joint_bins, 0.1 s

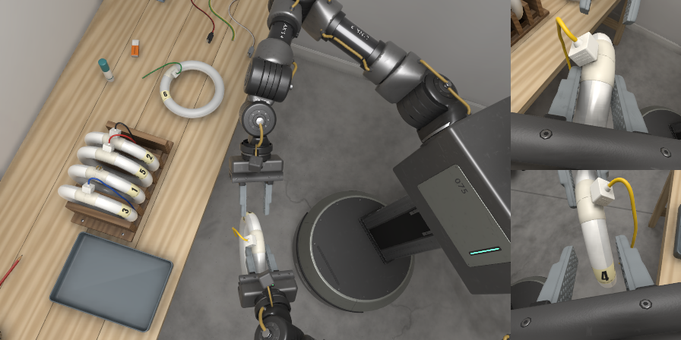R joints 108 67 -99 121 -38 14 -95, 516 -226 285, 34 73 -59, 93 -36 10, 42. L joints 88 4 -73 67 -62 30 -132, 551 -141 270, -25 -79 -56, -93 36 -9, 31. Torso joints 753. Camera 671 -91 1141, -22 -24 -95, -89 46 9

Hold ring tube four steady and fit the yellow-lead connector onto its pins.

126 126 128 128 129 126 128 96 128 128 128 128 128 128 128 50 128
